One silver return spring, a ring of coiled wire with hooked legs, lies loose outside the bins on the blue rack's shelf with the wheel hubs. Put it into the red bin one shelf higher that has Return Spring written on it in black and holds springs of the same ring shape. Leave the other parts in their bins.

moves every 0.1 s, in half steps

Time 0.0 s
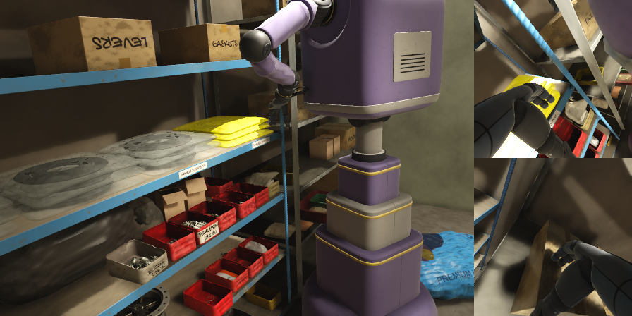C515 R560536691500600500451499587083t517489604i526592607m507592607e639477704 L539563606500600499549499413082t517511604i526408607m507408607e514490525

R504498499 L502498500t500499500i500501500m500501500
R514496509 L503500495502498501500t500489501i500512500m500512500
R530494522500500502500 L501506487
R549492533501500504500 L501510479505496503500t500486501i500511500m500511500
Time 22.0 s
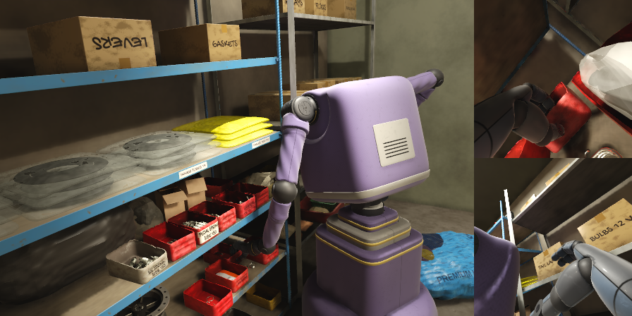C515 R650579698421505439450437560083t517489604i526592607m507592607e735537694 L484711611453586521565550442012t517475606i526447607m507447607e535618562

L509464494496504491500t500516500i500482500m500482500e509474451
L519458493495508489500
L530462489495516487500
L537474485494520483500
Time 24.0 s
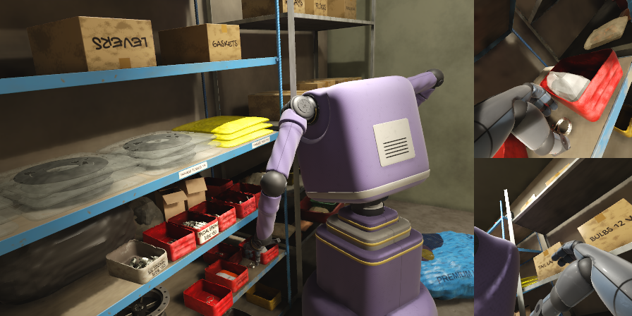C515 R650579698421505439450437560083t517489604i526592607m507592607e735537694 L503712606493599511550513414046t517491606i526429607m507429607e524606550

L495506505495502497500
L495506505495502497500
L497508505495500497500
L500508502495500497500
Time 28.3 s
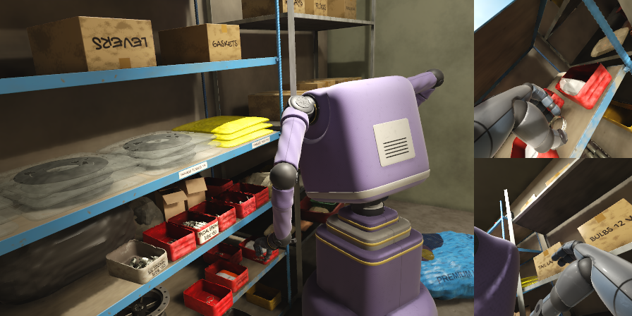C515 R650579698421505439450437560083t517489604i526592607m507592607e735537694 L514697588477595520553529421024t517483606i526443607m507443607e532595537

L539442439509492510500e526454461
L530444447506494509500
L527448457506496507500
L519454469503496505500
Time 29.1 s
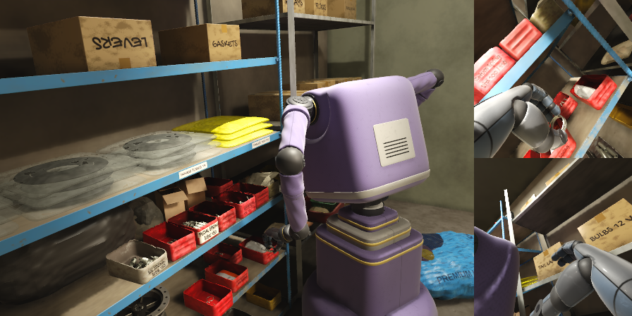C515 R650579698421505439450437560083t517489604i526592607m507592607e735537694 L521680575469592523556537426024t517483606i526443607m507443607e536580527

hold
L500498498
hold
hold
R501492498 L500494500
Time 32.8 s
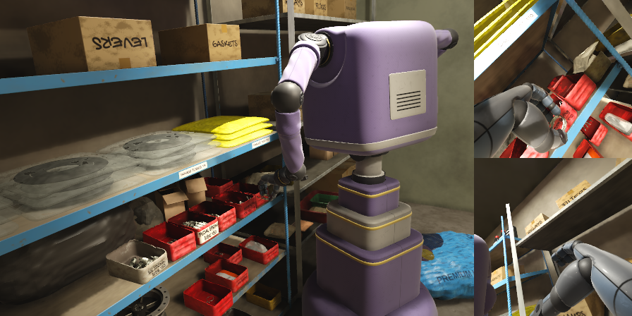C515 R650524698421505439450437560083t517489604i526592607m507592607e742493683 L519624576469592524556538426024t517483606i526443607m507443607e534528516

L456476523500498502500
L442474531
L426476543
L418482551500498500500
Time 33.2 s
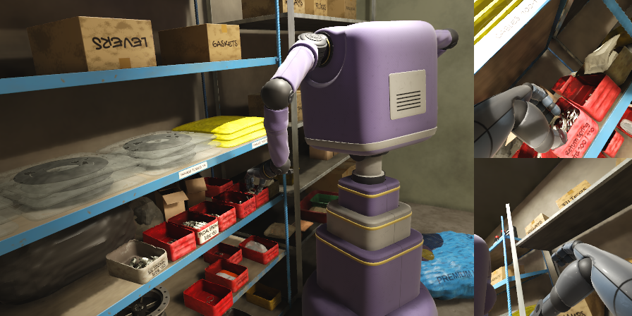C515 R650524698421505439450437560083t517489604i526592607m507592607e742493683 L505620584469592523556538426024t517483606i526443607m507443607e527525518

L414492554500496498500
L416504553500496498500
L427516546499496496500
L443526538499496496500
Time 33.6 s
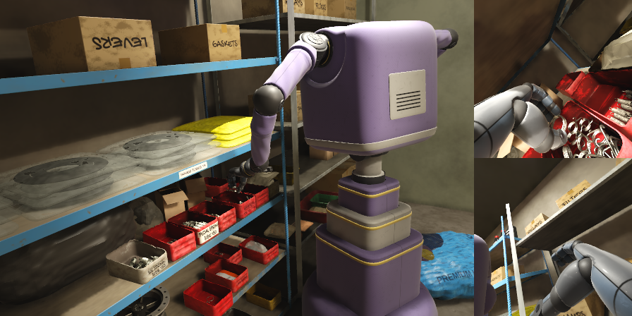C515 R650524698421505439450437560083t517489604i526592607m507592607e742493683 L488623595470593522559536428024t517483606i526443607m507443607e521530525

L461532526499496494500
R501498498 L477532516499498494500e496530526
L489524507497498497500
L497516503
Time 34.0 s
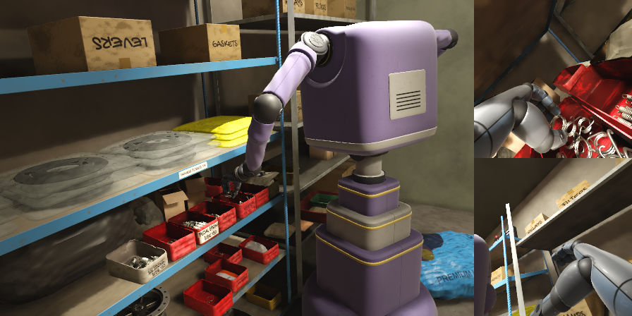C515 R650524698421505439450437560083t517489604i526592607m507592607e742493683 L483630599473594519562533428024t517483606i526443607m507443607e521536530

hold
L500500498
hold
hold
hold
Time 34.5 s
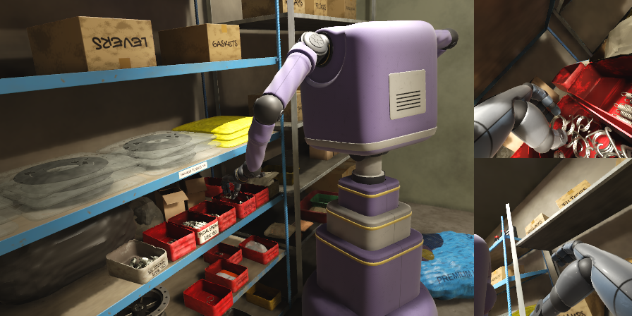C515 R650524698421505439450437560083t517489604i526592607m507592607e742493683 L483630599473594519562532428024t517483606i526443607m507443607e521537530

L500502500500500498500
L500506500
L501508498501500498500
L501510498
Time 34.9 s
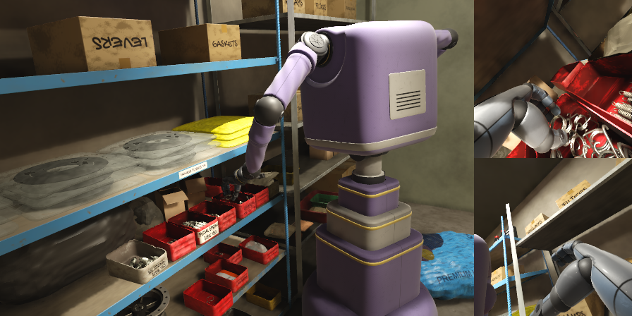C515 R650524698421505439450437560083t517489604i526592607m507592607e742493683 L483632599474595520562532428024t517483606i526443607m507443607e522539531

L500508498500500498500
L500508500
L500508500500502498500
L501510498
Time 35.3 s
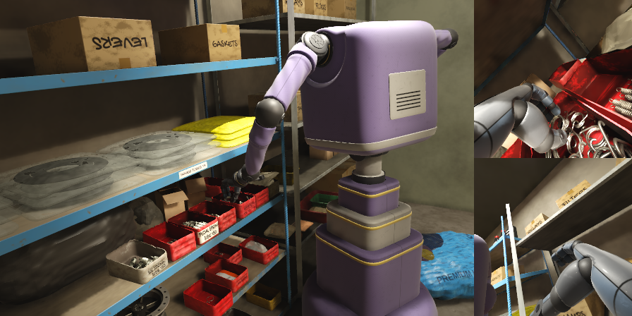C515 R650524698421505439450437560083t517489604i526592607m507592607e742493683 L483635599476595519562530428024t517483606i526443607m507443607e522540532

L501510498500500498500
L500508498
L500508498
L500508500500500498500
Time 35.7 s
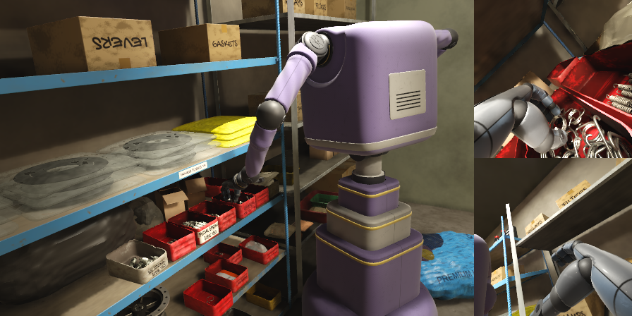C515 R650524698421505439450437560083t517489604i526592607m507592607e742493683 L483637599477595519562530428024t517483606i526443607m507443607e523542533

L500510500t499493499
L500510498
L501508498
L501508498498500499500
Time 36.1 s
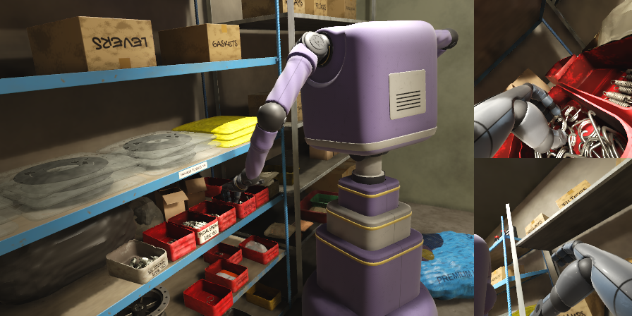C515 R650524698421505439450437560083t517489604i526592607m507592607e742493683 L483640599478596519563529428024t517483606i526443607m507443607e524544534

L500508500
L500508500
L500498498
L501496498
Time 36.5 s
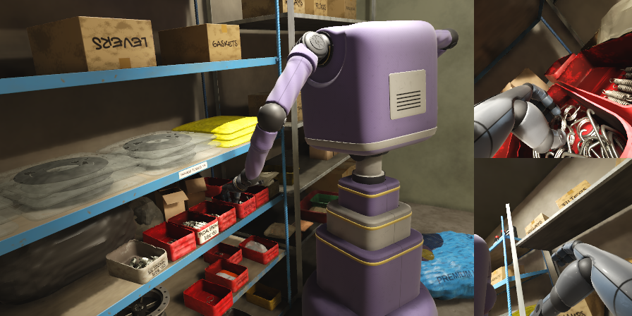C515 R650524698421505439450437560083t517489604i526592607m507592607e742493683 L483640599478596518563528427024t516483606i526443607m507443607e524545535

hold
hold
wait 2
Lt501493499
Lt500497499i500502499m500502499
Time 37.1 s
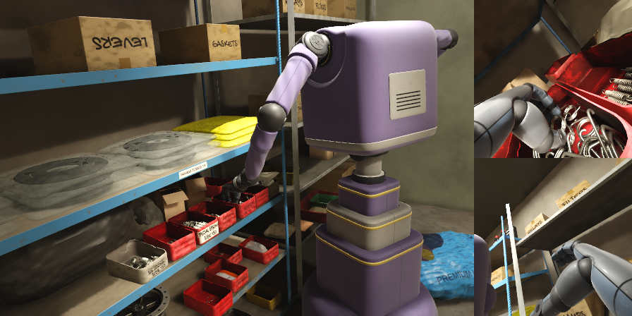C515 R650524698421505439450437560083t517489604i526592607m507592607e742493683 L483640599478596518563528427024t516483606i526443607m507443607e524545535

Lt500501500i500499500m500499500
Lt500502500i500497500m500497500
Lt500504500i500496500m500496500
Lt500511500i500488500m500487500
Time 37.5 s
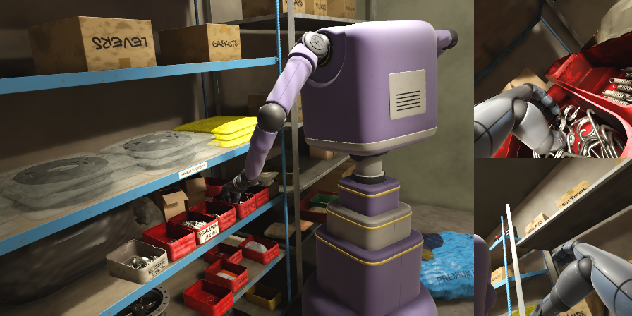C515 R650524698421505439450437560083t517489604i526592607m507592607e742493683 L483640599478596518563528427031t516486606i526439607m507439607e524545535

Lt500511500
Lt501510500m500492500
Lm500498500
hold
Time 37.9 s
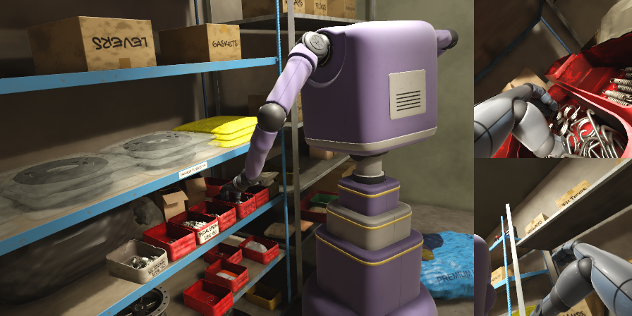C515 R650524698421505439450437560083t517489604i526592607m507592607e742493683 L483640599478596518563528427050t517495606i526429607m507429607e524545535

hold
L501492498502500501500
L503480497t500501500
L503462497505500503500t500500499
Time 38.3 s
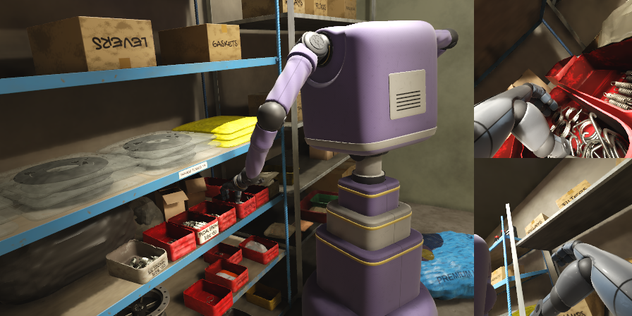C515 R650524698421505439450437560083t517489604i526592607m507592607e742493683 L483637598478596519563529428051t517496606i526429607m507429607e524543534

L503448497506500507500t500496500
L511434493506500509500t500495500
L519422485509500510500
L539432474507500511500t499497500
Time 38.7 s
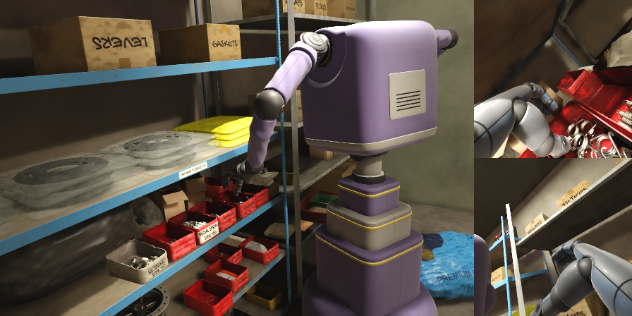C515 R650524698421505439450437560083t517489604i526592607m507592607e742493683 L486623596471593524561537430047t517492606i526429607m507429607e522533527

L561456463504498509500e514460464
L573478454502496508500e527474467
L579492452
L581502452500498502500
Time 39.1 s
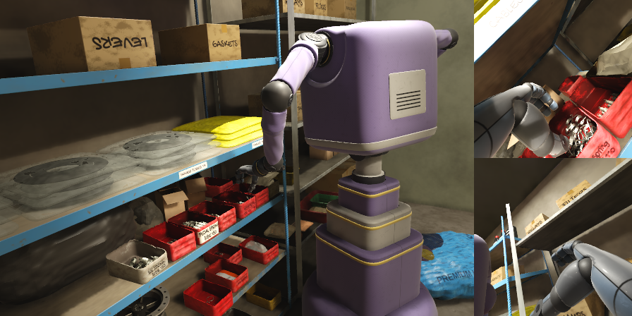C515 R650524698421505439450437560083t517489604i526592607m507592607e742493683 L502618587466591524560540431046t516491605i526429607m507429607e527527519

L581508452500498502500
L574510455500498502500
L567512461500498500500
L554514468498498500500
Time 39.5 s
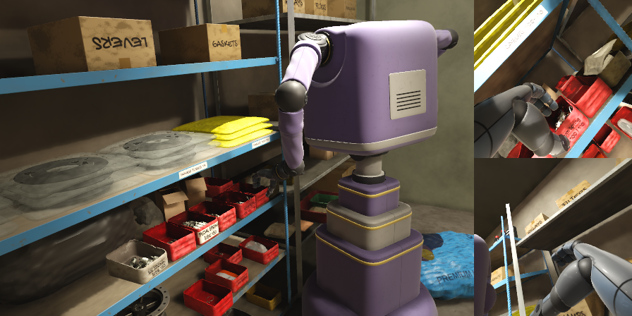C515 R650524698421505439450437560083t517489604i526592607m507592607e742493684 L518621578465591523561541432046t516491605i526429607m507429607e537527514

L543512475
L531508484500498500500
L520504489
L509502494
